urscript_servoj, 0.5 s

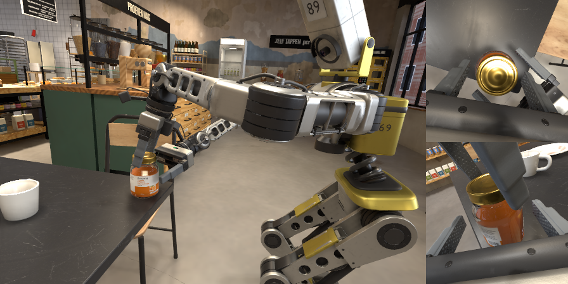R joints 74 -9 -99 55 -67 -1 -32, 543 276 57, 40 89 -21, 91 -41 0, 104. L joints 92 51 -84 89 78 -85 -134, 551 288 104, 30 4 -95, 14 -99 0, 80. Torso joints 241. Camera 269 824 310, 18 -95 -26, -98 -21 6
servoj([1.2959, -0.1572, -1.7192, 0.9604, -1.1736, -0.0256, -0.5653]) # right
rq_move(14) # right
servoj([1.6028, 0.8919, -1.4618, 1.5612, 1.3653, -1.4870, -2.3396]) # left
rq_move(68) # left
set_torso([0.241])

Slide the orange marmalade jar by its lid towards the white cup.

servoj([1.5749, 0.0484, -2.0187, 1.3845, -0.8084, -0.2659, -0.6117]) # right
servoj([1.5526, 1.0387, -1.4703, 1.8333, 1.1124, -1.2770, -2.2106]) # left
